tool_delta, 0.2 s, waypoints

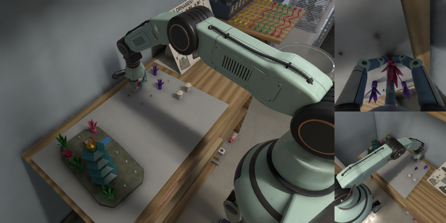R -144 730 803, 0 99 16, 3 -16 99, 12, tips 0 -13 146, 13 7 146, -12 7 146. Base. Camera 1516, 0 75 66, 100 0 0

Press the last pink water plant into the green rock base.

R500500498500500500488t500513494i484492491m516491490 B500500500
